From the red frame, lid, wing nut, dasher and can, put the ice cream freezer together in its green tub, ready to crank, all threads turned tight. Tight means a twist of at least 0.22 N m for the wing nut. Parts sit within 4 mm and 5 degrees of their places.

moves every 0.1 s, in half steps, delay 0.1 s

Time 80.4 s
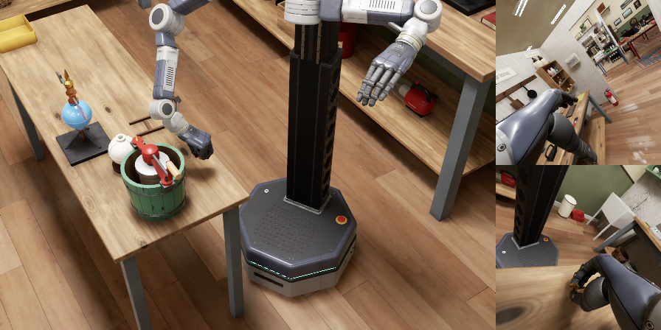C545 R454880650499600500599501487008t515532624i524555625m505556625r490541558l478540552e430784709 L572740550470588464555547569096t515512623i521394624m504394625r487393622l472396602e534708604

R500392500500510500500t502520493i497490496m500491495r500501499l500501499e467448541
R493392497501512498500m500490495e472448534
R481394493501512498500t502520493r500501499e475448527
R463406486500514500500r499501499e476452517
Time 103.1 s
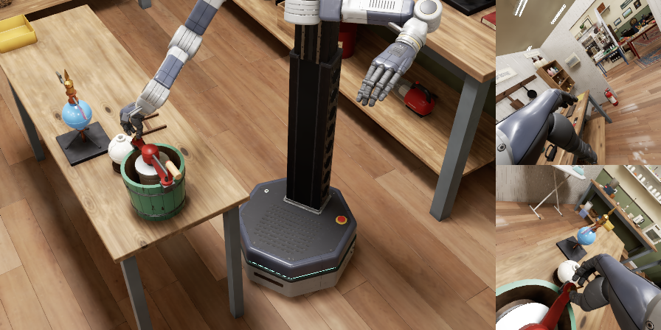C545 R404840633500600501419499559016t515531624i523563625m506562625r490540566l478539559e446795693 L572740550470588464555547569096t515512623i521394624m504394625r487393622l472396602e534708604

R506498502500394500500e521522594
R506500502501392498500
R506500502501390498500e522508588
R504500501498390499500
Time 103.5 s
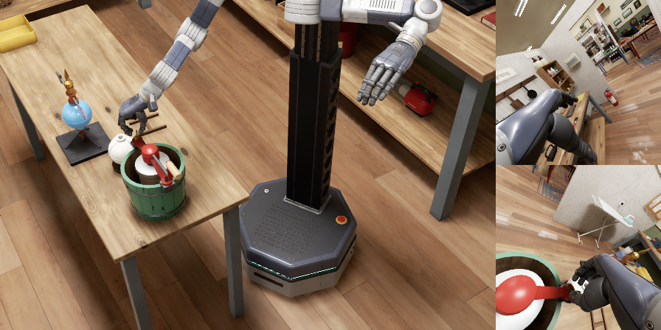C545 R405839633500600501401500488018t515530624i523563625m506563625r490540566l478539559e450800712 L572739550470588464555547569096t515512623i521394624m504394625r487393622l472396602e534708604

R503498503498394499500e478472573
R502498505500398500500
R502500507500404500500
R500500506499410497500
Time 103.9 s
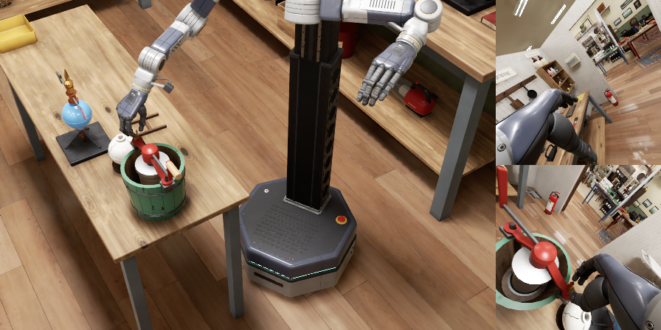C545 R406839633500600501440501420018t515530624i523563625m506563625r490540566l478539559e446795728 L572740550470588464555547569096t515512623i521394624m504394625r487393622l472396602e533708604

R498500506499412497500
R499498504501414498500
R499496504501414498500
R499496502500406500500
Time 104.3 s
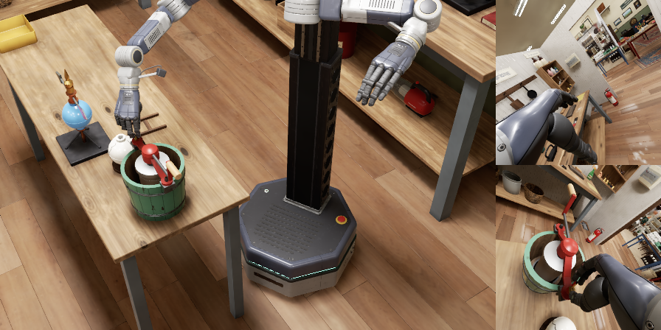C545 R406839635500600501502501400018t515530624i523563625m506563625r490540566l478539559e433782731 L572739550470588464555547569096t515512623i521394624m504394625r487393622l472396602e533708604

R501498503498396499500
R501496503498390499500e453456400
R499496502498392499500
R500510500498434499500
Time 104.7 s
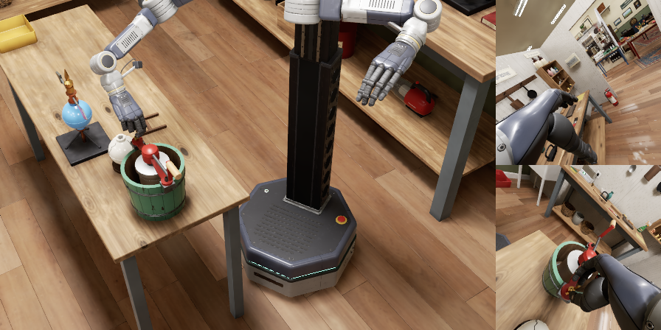C545 R406839635500600501571501429018t515530624i523563625m506563625r490540566l478539559e423775715 L572739550470588464555547569096t515512623i521394624m504394625r487393622l472396602e533708604

R504530501500494500500
R505530504502550501500e516528543
R503514503501588503500e527536586
R503502503499604502500e538538596
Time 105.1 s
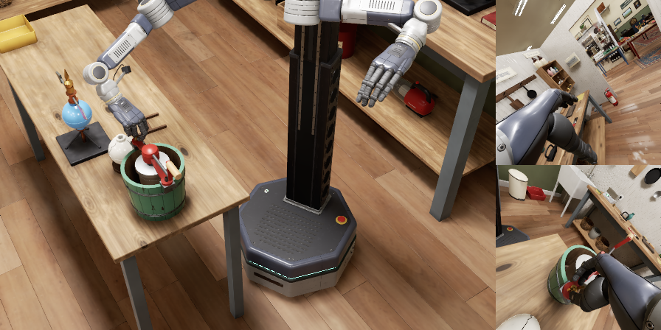C545 R406844635500600501579500438018t515530624i523563625m506563625r490540566l478539559e423775710 L572740549470588464555547569096t515512623i521394624m504394625r487393622l472396602e534708604

R504498501499606502500
R503498497499600502500e559550559
R502498494497594501500m500498500
R501498496497590501500m500497500
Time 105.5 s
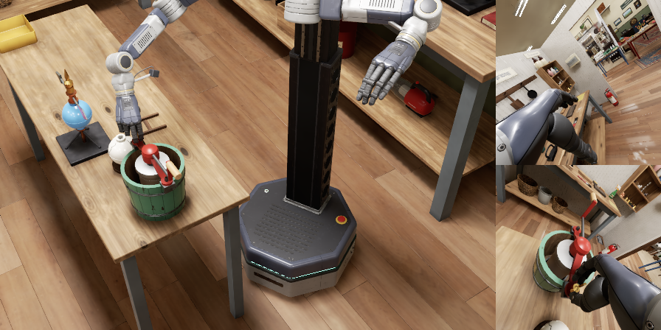C545 R406844635500600502514502401019t514530624i523563625m506565626r490540566l478539559e433784728 L572739550470588463555547569096t515512623i521394624m504394625r487393622l472396602e534708604

R501498496500590500500
R501498498500590500500t502502500
R499498497499596502500m500498499
R499498497499602502500t502503500
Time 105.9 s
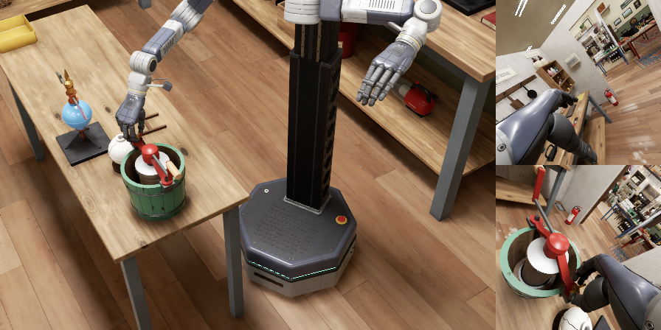C545 R406844634501600500448501414020t514528625i523563625m506564626r490540566l478539559e447795729 L572739550470588464555547569096t515512623i521394624m504394625r487393622l472396602e533708604

R500498500502606501500e533532427
R500500500502608501500t502504499
R497500501502610501500t502504499e471492414
R497500501502612501500
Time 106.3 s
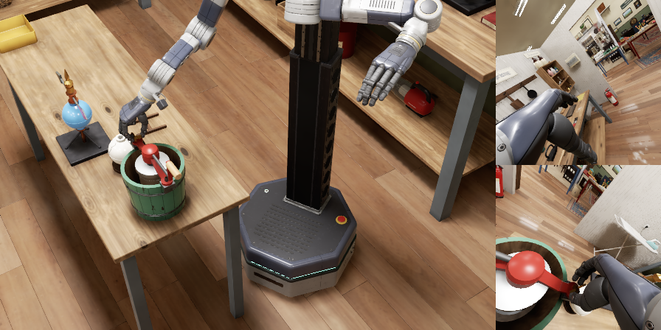C545 R405844633500600500403500476019t514529625i523563625m506563625r490540566l478539559e455803715 L572740550470588464555547569096t515512623i521394624m504394625r487393622l472396602e533709604

R497500503502612501500e459468396
R499498504502610501500t502503499
R501498503502582501500m500500499
R504498501503538499500m500501500
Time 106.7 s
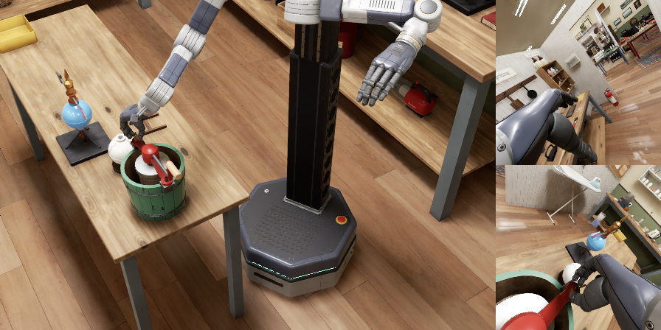C545 R404844633500600499417500555018t515530624i523563625m506562625r490540566l478539559e448797695 L572740550470588464555547569096t515512623i521394624m504394625r487393622l472396602e533708604

hold
hold
Rt502501500
hold
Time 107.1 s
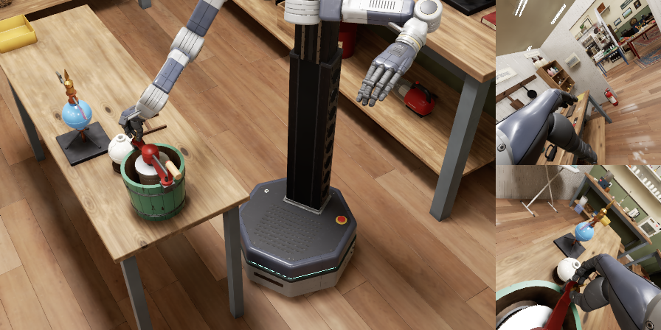C545 R404844633500600500427500569017t515531624i523563625m507564625r490540566l478539559e447795690 L572740550470588464555547569096t515512623i521394624m504394625r487393622l472396602e534708604

R502494501500496500500t501501500
R502476501500482500500
R501464503500464500500
R503474503500432500500e502516561
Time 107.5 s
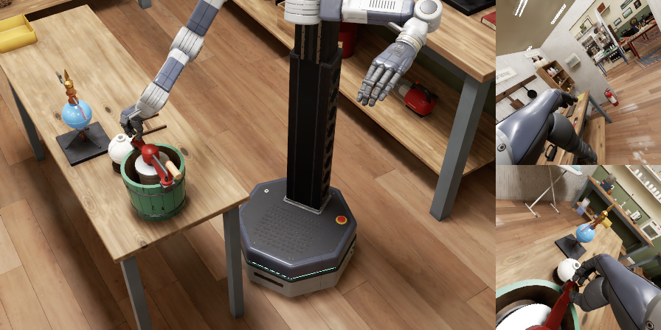C545 R404842633500600500423500564017t516531624i523563625m506564625r490540566l478539559e447796691 L572740550470588464555547569096t515512623i521394624m504394625r487393622l472396602e534708604

R504490501500404500500t499499500e514524587
R506498502500392500500e528524594
R507500503501390498500
R506500502501390498500t499499500e528510582
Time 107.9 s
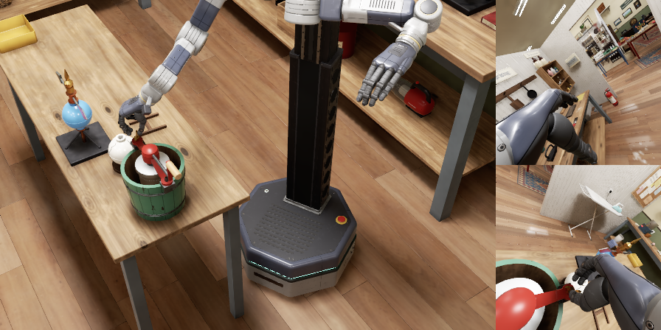C545 R405839633500600501400500505017t516531624i523563625m506563625r490540566l478539559e450800708 L572739550470588464555547569096t515512623i521394624m504394625r487393622l472396602e534708604

R504500501500392500500e505494575
R503500503498394499500
R502500505498396499500e447456559
R502500507500398500500
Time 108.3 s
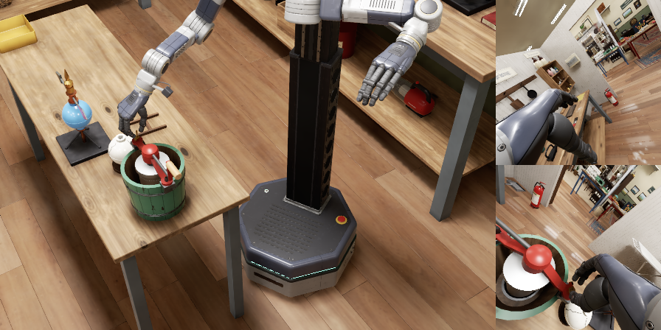C545 R406839633500600501428501430018t515530624i523563625m506563625r490540566l478539559e452800724 L573740550470588464555547569096t515512623i521394624m504394625r487393622l472396602e533708604

R501500509501402498500
R500498506501406498500
R499498504499406497500
R499496504499402497500
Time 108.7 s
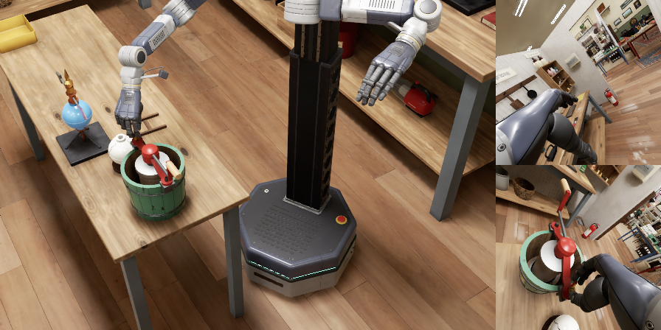C545 R406839635499600501494501400018t515530624i523563625m506563625r490540566l478539559e437787731 L572739550470588464555547569096t515512623i521394624m504394625r487393622l472396602e533708604

R499496502500396500500
R499496502500390500500
R499496502499390497500
R500504500498418499500
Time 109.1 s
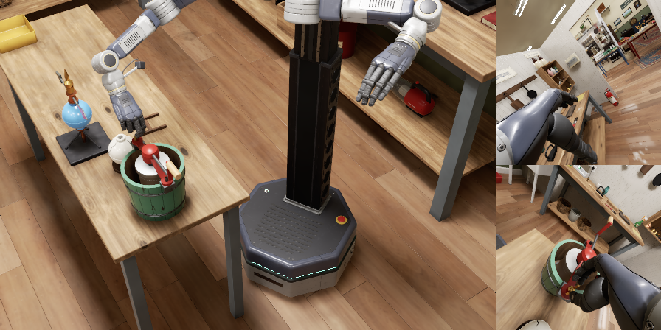C545 R405839635500600501574501432018t515530624i523563625m506563625r490540566l478539559e423775710 L572739550470588464555547569096t515512623i521394624m504394625r487393622l472396602e533708604

R504524500498476499500e496492462
R505532504500534500500e511520526
R502520505501578503500e529540575
R503504503501600503500e541546593
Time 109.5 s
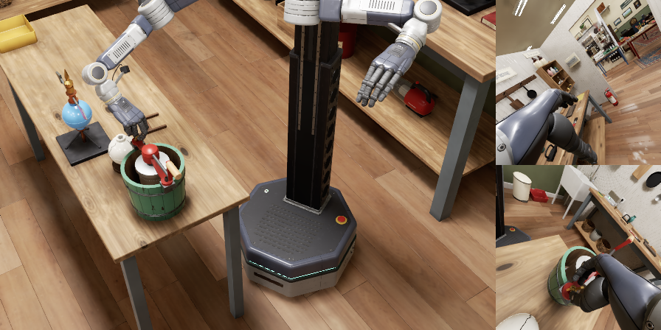C545 R406844635500600501581500442018t515530624i523563625m506563625r490540566l478539559e424775708 L572740549470588464555547569096t515512623i521394624m504394625r487393622l472396602e534708604

R504498501499606502500
R503498499499604502500
R502498494497596501500t501501500e548532549
R502498494498590499500m500497499
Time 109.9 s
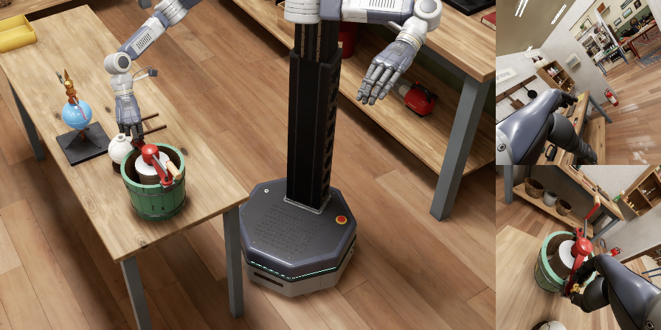C545 R406844635500600501518501402019t514530624i523563625m507565626r490540566l478539559e434785727 L572739550470588463555547569096t515512623i521394624m504394625r487393622l472396602e534708604

R501498496500588500500t502501500
R501498496500590500500
R501498498499594502500t502502500m499498500
R501498498499600502500t502503500
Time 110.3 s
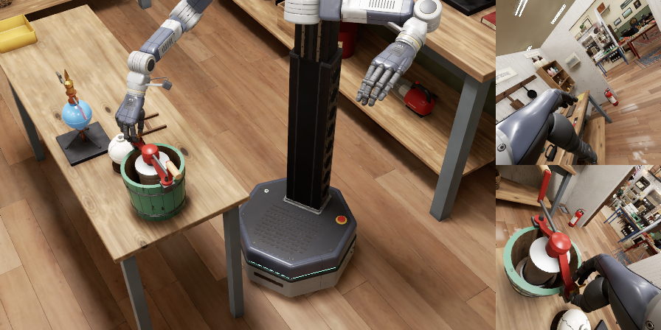C545 R406844634501600500445501416020t514528625i523563625m507563625r490540566l478539559e450798727 L572739550470588464555547569096t515512623i521394624m504394625r487393622l472396602e533708604

R500500500502606501500
R500500500502610501500e506514425
R499502502502610501500t502504499
R497502503502610501500m500499499
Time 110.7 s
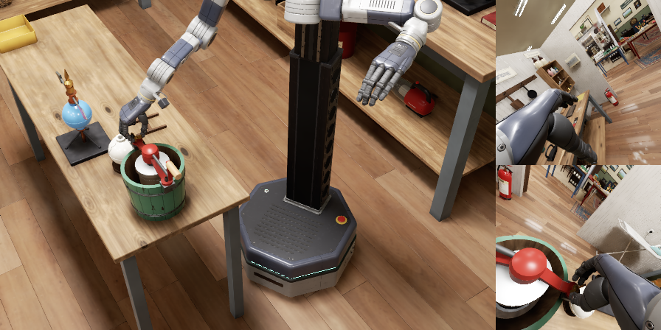C545 R405844633500600500405500470019t514530625i523563625m506563626r490540566l478539559e456803716 L573739550470588463555547569096t515512623i521394624m504394625r487393622l472396602e533708604

R497500503502612501500t503503499e455472399
R499500504502612501500
R501498503503594499500
R504498501503552499500m500501500
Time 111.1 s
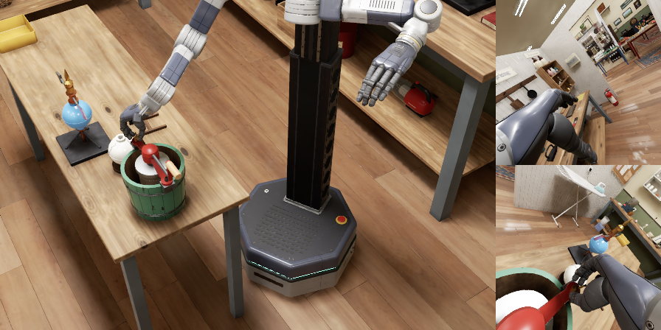C545 R404844633499600499418500558017t515530624i523563625m506563625r490540566l478539559e448797692 L572740550470588464555547569096t515512623i521394624m504394625r487393622l472396602e533709604

hold
Rm501500500
Rt501501500
hold
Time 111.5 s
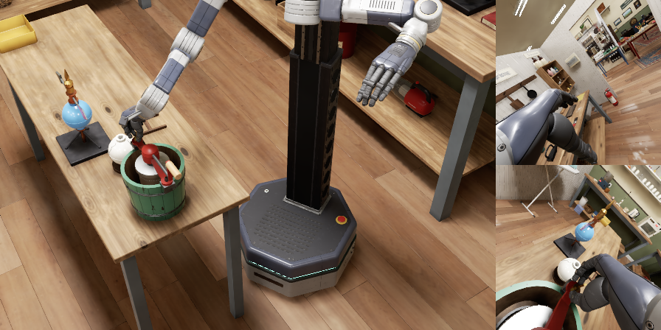C545 R404844633499600500427499568017t516531624i523563625m506564625r490540566l478539559e447796690 L572740550470588464555547569096t515512623i521394624m504394625r487393622l472396602e534708604

R501498503
R501482503500488500500
R501464503500470500500t500501500
R504470501501440498500m499500500e499510553
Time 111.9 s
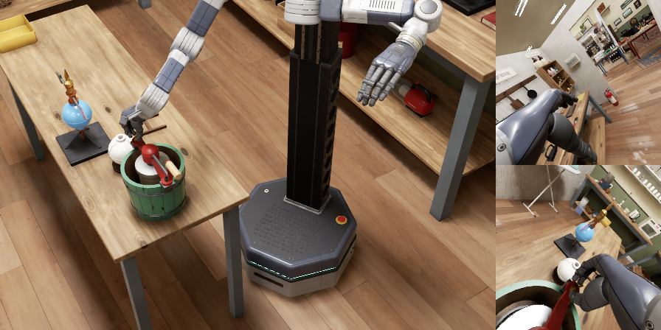C545 R404843633499600501425499566017t516531624i523563625m507564625r490540566l478539559e447796691 L572740550470588464555547569096t515512623i521394624m504394625r487393622l472396602e534708604

R504486501501410498500t499499500e510520579
R505498504500394500500e526526594
R507500503500392500500
R506498500500390500500e532512583
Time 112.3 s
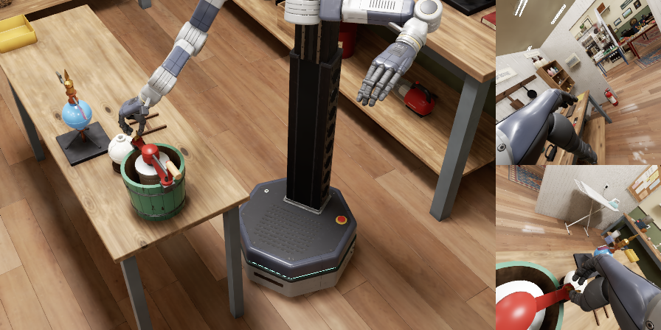C545 R405839633500600501401500511017t516531624i523563625m506563625r490540566l478539559e450800706 L572740550470588464555547569096t515512623i521394624m504394625r487393622l472396602e534708604

R504498501500390500500
R503500503500392500500e487482568
R502500505498394499500
R502500507501398498500
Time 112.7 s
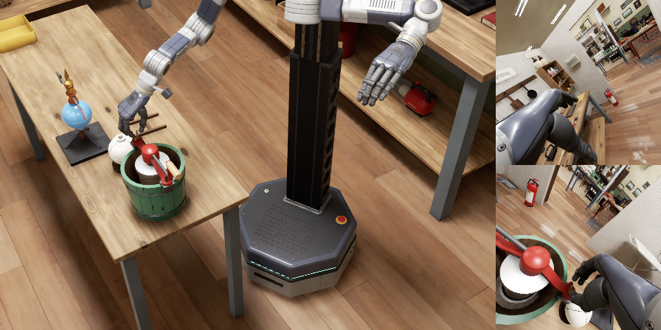C545 R406839633499600501425500434018t515531624i523563625m506563625r490540566l478539559e453800723 L573740550470588464555547569096t515512623i521394624m504394625r487393622l472396602e533708604

R501500509501404498500
R499500508501406498500
R498498506501404498500
R499498504501402498500
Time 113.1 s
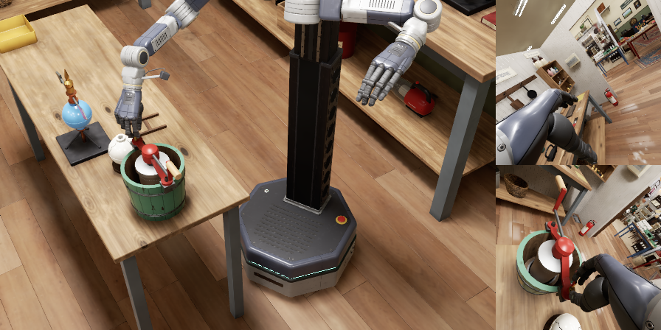C545 R406839634499600501489501401018t515531624i523563625m506563625r490540566l478539559e439788730 L572739550470588464555547569096t515512623i521394624m504394625r487393622l472396602e533708604

R499496502499398497500
R501496503499394497500
R499496502498390499500
R500500500498404499500e463450396
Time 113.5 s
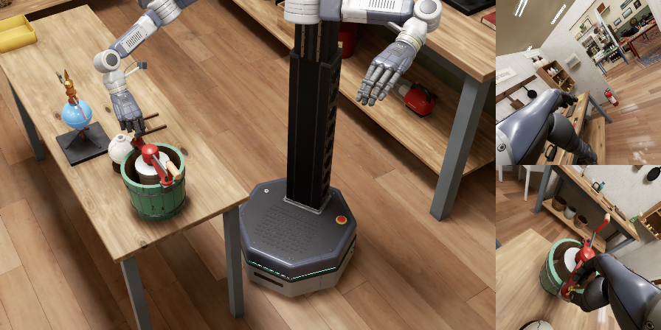C545 R406839635500600501561501421018t515531624i523563625m506563625r490540566l478539559e427779718 L572739550470588464555547569096t515512623i521394624m504394625r487393622l472396602e533708604

R502516501500458500500
R503532503500518500500
R504526506499566502500
R503508503501596503500e537546592
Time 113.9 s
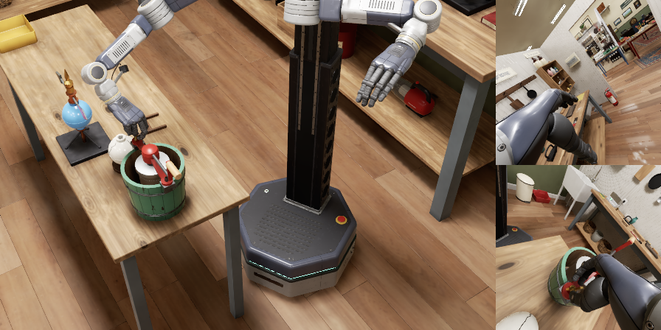C545 R405843635500600501584500445018t515531624i523563625m506563625r490540566l478539559e423775707 L572740549470588464555547569096t515512623i521394624m504394625r487393622l472396602e533708604

R504498500499606502500e544542590
R503498497499604502500
R501498496499598502500m500498500
R501498496498592499500
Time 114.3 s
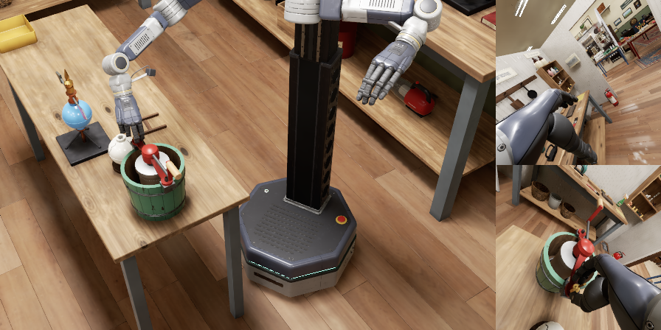C545 R406845635500600501524501403019t514530624i523563625m506565626r490540566l478539559e433785726 L572739550470588463555547569096t515512623i521394624m504394625r487393622l472396602e534708604

R503498497498588499500m500497499
R503498497499590502500t501501500
R501498498499594502500m500497499
R499498497500598500500
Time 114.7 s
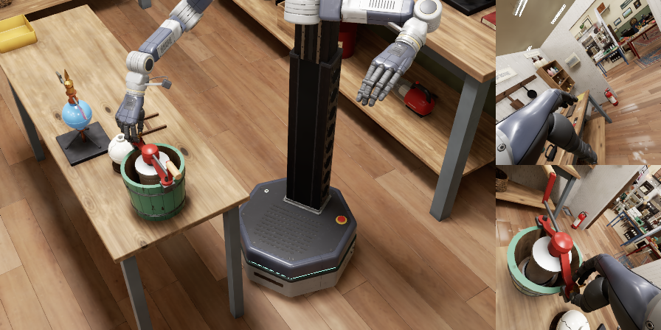C545 R406845634500600501457500410019t514529624i523563625m506564625r490540566l478539559e446794730 L572740550470588464555547569096t515512623i521394624m504394625r487393622l472396602e533709604

R501498498502602501500t502502500e545538434
R500500500502608501500
R497500501502610501500t503503500e484500421
R499502502502610501500
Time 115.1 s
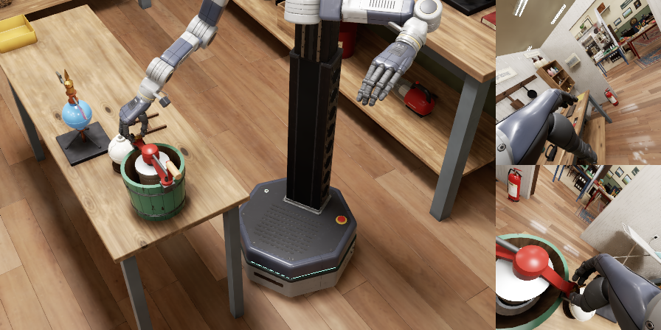C545 R405844633501600500407500464019t514529625i523563625m506563625r490540566l478539559e457803717 L572740550470588463555547569096t515512623i521394624m504394625r487393622l472396602e533709604

R499500504502612501500m500499500e456474404
R499500504502612501500
R499498502502604501500
R504498501503564499500
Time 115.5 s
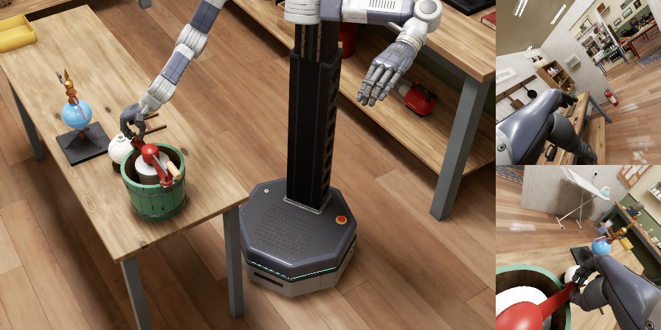C545 R404844633500600499411500545018t515530625i523563625m506562625r490540566l478539559e449799698 L572740550470588464555547569096t515512623i521394624m504394625r487393622l472396602e533709604

R504498501503522499500t502502499m500500499
Rt502502499m500500499
hold
R503496503500498500500
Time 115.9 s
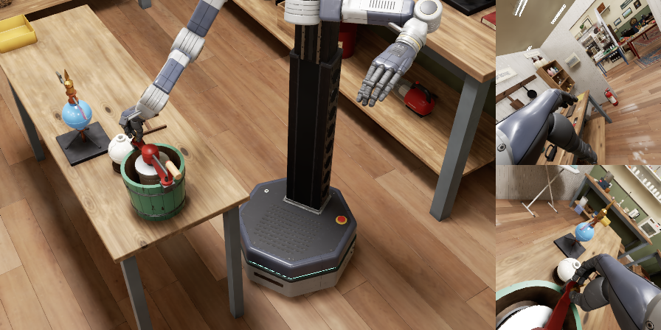C545 R404844633499600500427499568018t516531624i523563625m506563625r490540566l478539559e448796690 L572740550470588464555547569096t515512623i521394624m504394625r487393622l472396602e533708604

R502478501500486500500m500499500
R502464501501466498500t500501499e492502527
R502472501501434498500t500501500e499512558
R504490501500406500500t499499500e517524584
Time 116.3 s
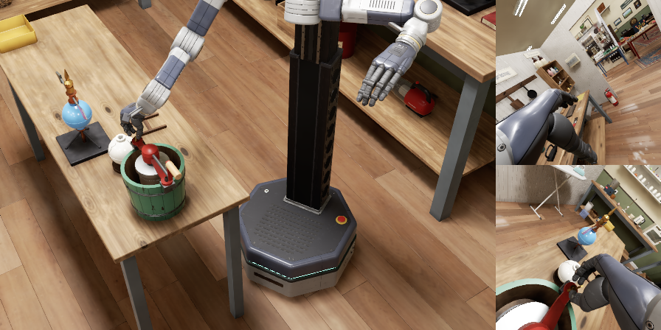C545 R404840633500600501419500558016t517532624i523563625m507563625r490540566l478539559e447796693 L572740550470588464555547569096t515512623i521394624m504394625r487393622l472396602e534708604

R505498504500394500500m500501500e530526593
R507500503500390500500
R506500502500390500500e531512581
R506498502500390500500
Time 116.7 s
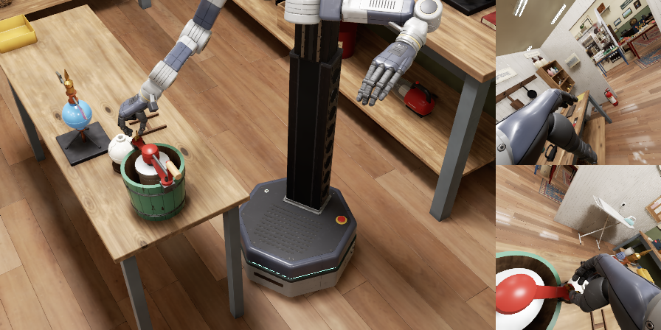C545 R405839633500600501401500486017t516531624i523563625m507563625r490540566l478539559e453802712 L572739550470588464555547569096t515512623i521394624m504394625r487393622l472396602e534708604

R503500503500392500500e480478567
R503500503498396499500
R502500507501400498500
R499500508501402498500
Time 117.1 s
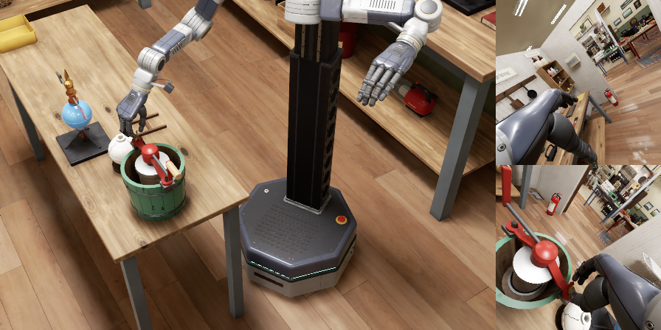C545 R406839633499600501442500419018t516531624i523563625m507564625r490540566l478539559e450798727 L572740550470588464555547569096t515512623i521394624m504394625r487393622l472396602e533708604

R499500508501404498500
R499498504499406497500
R499496502499404497500
R501496503501396498500
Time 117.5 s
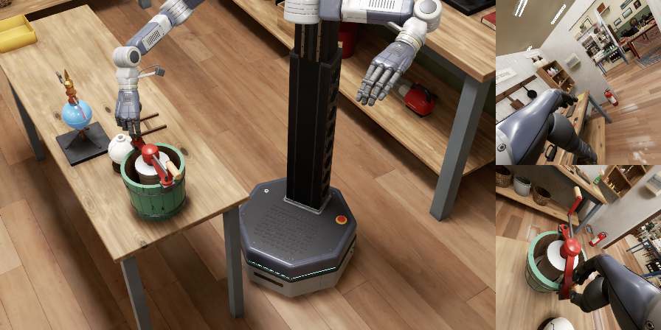C545 R406840635499600501511501401018t516531624i523563625m507564625r490540566l478539559e435785729 L572739550470588464555547569096t515512623i521394624m504394625r487393622l472396602e533708604

R499496502500390500500
R499496502498390499500
R501504503499414497500
R502522501500470500500e491486456
